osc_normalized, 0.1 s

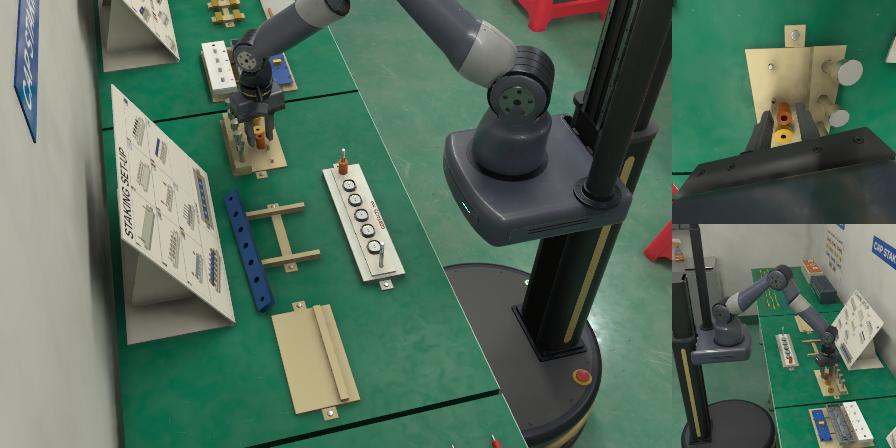R 522 -276 833, 1 0 -100, 97 26 1, 34. Base. Camera 698 1082 1925, -18 -68 -71, -97 25 0

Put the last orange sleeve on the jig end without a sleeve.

[0.005, -0.001, 0.000, 0.000, 0.000, 0.000, 1.00, 0.000, 0.000, 0.000]
